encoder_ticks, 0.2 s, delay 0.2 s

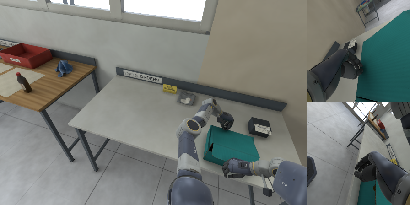R joints 40 50 -74 116 69 -77 -23, 366 1 123, 8 10 -99, 9 99 10, 3, tips 15 38 124, 21 56 126, 4 56 126, -12 57 122, -28 58 109. L joints 4 88 -107 19 -29 64 111, 684 14 129, -2 -19 -98, -35 92 -17, 1, tips 15 -40 124, 21 -56 126, 4 -56 125, -13 -56 122, -27 -59 109. Torso joints 545. Base. Camera -106 276 923, 72 22 -66, 32 -95 4
2500,2616,1207,3364,2833,1176,1791,3,15,38,124,21,56,126,4,56,126,-12,57,122,-28,58,109,2099,3044,829,2262,1722,2772,3316,1,15,-40,124,21,-56,126,4,-56,125,-13,-56,122,-27,-59,109,545,0,0,2048

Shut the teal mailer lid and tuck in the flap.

2485,2628,1225,3328,2850,1180,1768,3,15,38,124,21,56,126,4,56,126,-12,57,122,-28,58,109,2093,3040,830,2249,1722,2777,3312,6,14,-34,126,21,-55,126,4,-56,124,-13,-57,122,-27,-59,109,545,0,0,2048
